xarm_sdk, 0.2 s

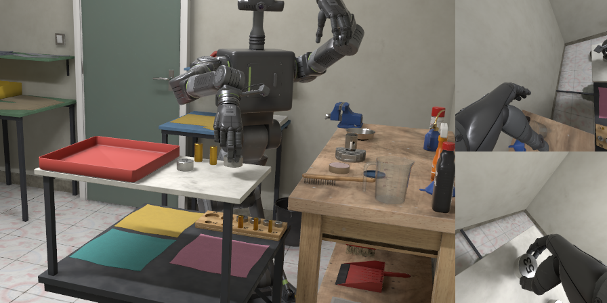R 682 -418 378, 0 0 -100, 92 -39 0, 45, tips 15 16 124, 25 76 126, 5 76 125, -10 41 57, -22 41 52. L 505 -11 680, 0 0 -100, -100 0 0, 96, tips 15 12 123, 21 -106 124, 4 -106 125, -13 -107 122, -28 -104 102. Base. Camera 2014 -1050 767, -88 41 -25, 41 91 3
right.set_servo_cartesian([682.1, -417.6, 378.1, 180.0, 0.0, 67.0])
right.set_gripper_position(402)
right.move_thumb(14.9, 16.0, 124.4)
right.move_index(24.6, 76.4, 125.6)
right.move_middle(5.4, 76.3, 125.3)
right.move_ring(-9.8, 41.5, 56.9)
right.move_little(-21.8, 41.4, 51.9)
left.set_servo_cartesian([504.9, -10.5, 679.8, 179.7, 0.2, -90.0])
left.set_gripper_position(850)
left.move_thumb(15.0, 12.0, 123.1)
left.move_index(21.1, -105.7, 124.2)
left.move_middle(4.0, -106.2, 125.3)
left.move_ring(-12.5, -106.9, 121.5)
left.move_little(-28.1, -104.4, 102.2)
base.move(0.0, 0.0, 0.0)

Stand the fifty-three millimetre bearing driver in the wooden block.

right.set_servo_cartesian([673.8, -413.5, 414.8, 180.1, 0.0, 66.3])
right.set_gripper_position(268)
right.move_thumb(16.9, 41.3, 119.2)
right.move_index(23.0, 63.7, 123.6)
right.move_middle(5.4, 64.0, 122.1)
right.move_ring(-10.3, 42.3, 55.8)
right.move_little(-21.5, 41.3, 51.9)
left.set_servo_cartesian([504.5, -10.3, 679.9, 179.8, 0.2, -90.0])
